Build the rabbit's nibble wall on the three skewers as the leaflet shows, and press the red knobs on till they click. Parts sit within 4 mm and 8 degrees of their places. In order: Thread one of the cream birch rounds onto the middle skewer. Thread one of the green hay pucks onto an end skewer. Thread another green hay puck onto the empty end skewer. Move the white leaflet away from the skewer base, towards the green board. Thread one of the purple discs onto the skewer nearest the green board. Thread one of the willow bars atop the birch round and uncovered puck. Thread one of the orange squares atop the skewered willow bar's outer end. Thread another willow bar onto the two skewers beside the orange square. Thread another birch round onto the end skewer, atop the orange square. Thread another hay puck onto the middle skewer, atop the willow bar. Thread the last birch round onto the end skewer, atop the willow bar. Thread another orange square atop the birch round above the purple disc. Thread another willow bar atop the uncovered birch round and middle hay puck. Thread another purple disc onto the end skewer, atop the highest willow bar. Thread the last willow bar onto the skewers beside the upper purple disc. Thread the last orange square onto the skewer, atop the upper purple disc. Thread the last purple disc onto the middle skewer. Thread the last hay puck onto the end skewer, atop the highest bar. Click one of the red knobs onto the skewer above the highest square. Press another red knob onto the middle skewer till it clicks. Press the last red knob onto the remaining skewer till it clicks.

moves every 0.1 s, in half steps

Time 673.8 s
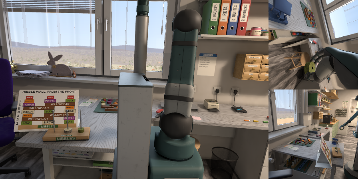C514 R578591499543590509480500598034t514522624i524570625m506571625e545479409

B485500477
B488500481
R501500502 B492500486
B495500490
hold
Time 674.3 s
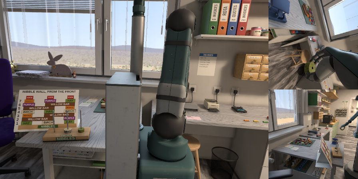C514 R578591496543590506486500599034t514522624i524570625m506571625e540479408

hold
hold
B498500500
B493500500
B486500500
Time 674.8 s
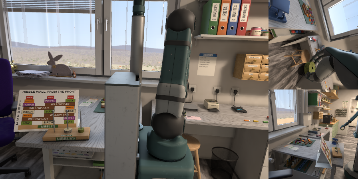C514 R578591496543590506486500599034t514522624i524570625m506571625e539479408

B477500500
B469500501
B461500502
B454500501
B447499500
